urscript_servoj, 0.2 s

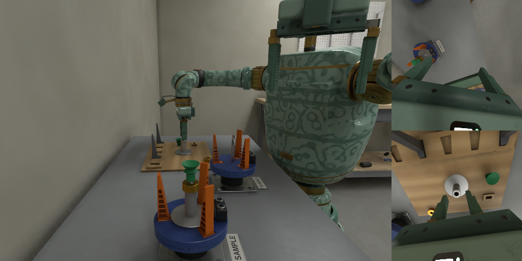R joints 99 52 -92 109 -125 107 40, 477 -245 84, -1 0 -100, -30 -95 0, 42. L joints 140 48 -113 77 161 -130 102, 525 354 313, 0 0 -100, -48 88 0, 110. Torso joints 277. Base. Camera 854 599 330, -44 -86 -24, -89 46 0
servoj([1.7331, 0.9116, -1.5985, 1.9047, -2.1808, 1.8685, 0.7021]) # right
rq_move(158) # right
servoj([2.4438, 0.8355, -1.9734, 1.3517, 2.8019, -2.2687, 1.7888]) # left
rq_move(0) # left
set_torso([0.277])
set_base([0.000, 0.000, 0.0000])

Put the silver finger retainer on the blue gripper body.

servoj([1.7320, 0.9099, -1.5989, 1.9014, -2.1809, 1.8678, 0.7010]) # right
set_base([0.000, 0.000, 0.0001])
